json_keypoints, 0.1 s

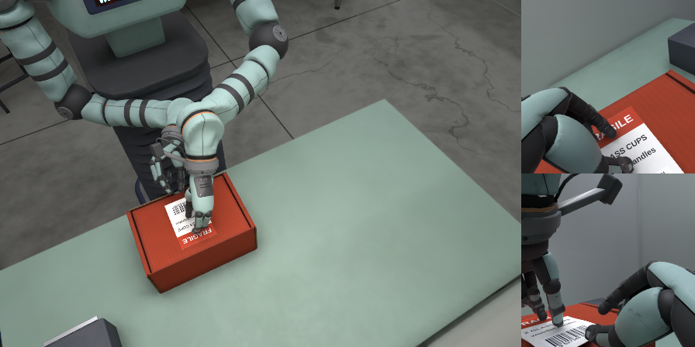R 441 -92 135, 88 -13 -45, 15 -83 54, 7, tips 13 25 105, 13 53 105, 5 37 62. L 528 -92 124, -7 -38 -92, -100 7 4, 15, tips 12 -20 104, 13 -58 106, 5 -37 62. Base. Camera 916 -137 800, -51 28 -82, 50 86 -2
{"right": {"points": [334.8, -76.2, 188.9, 438.7, -80.7, 127.5, 442.8, -103.0, 141.9], "thumb": [12.8, 25.4, 104.6], "index": [13.1, 53.2, 105.4], "middle": [5.4, 36.6, 61.9]}, "left": {"points": [535.9, -46.6, 234.4, 510.6, -90.7, 124.3, 545.4, -93.1, 122.8], "thumb": [12.0, -20.0, 104.3], "index": [12.6, -58.3, 106.2], "middle": [5.1, -36.9, 62.2]}, "base": [0.0, 0.0, 0.000]}

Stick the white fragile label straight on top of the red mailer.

{"right": {"points": [333.6, -77.4, 189.4, 437.3, -80.9, 127.4, 441.8, -104.6, 142.9], "thumb": [12.7, 22.9, 104.6], "index": [13.1, 55.8, 105.4], "middle": [5.4, 36.6, 61.6]}, "left": {"points": [537.5, -46.0, 228.8, 508.5, -89.1, 118.6, 550.6, -92.0, 116.8], "thumb": [12.7, -19.0, 104.2], "index": [9.6, -72.3, 105.7], "middle": [4.7, -37.0, 61.9]}, "base": [0.0, -0.1, 0.000]}
